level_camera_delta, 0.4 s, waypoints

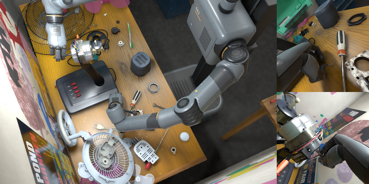R -280 986 556, -18 94 -29, 23 -24 -94, 1, tips 17 36 123, 24 53 124, 6 53 124, -14 43 56. L -53 1377 486, 0 100 0, 11 0 -99, 4, tips 17 -32 107, 25 -61 109, 6 -44 75, -13 -40 66. Base. Camera 1384, 3 93 38, 100 -4 0

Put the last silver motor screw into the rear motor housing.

R501499500500501499499t504530486i499489495m500483490r500500500 L501509500500500501499t500500500i500501500m500500500r500500500 B500500500
